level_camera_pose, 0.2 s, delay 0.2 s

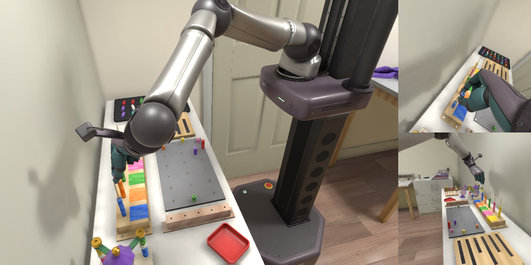R -202 434 431, -31 94 -13, -39 0 92, 1, tips 15 34 124, 16 57 126, 6 44 66, -10 42 58, -22 41 53. Base. Camera 611, -1 59 81, 100 1 0
R450608358469594487461500592001t500500500i500500500m500500500r500500500l500500500 B500500500

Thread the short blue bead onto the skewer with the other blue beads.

R448611357469594487461500592000t501507498i501494498
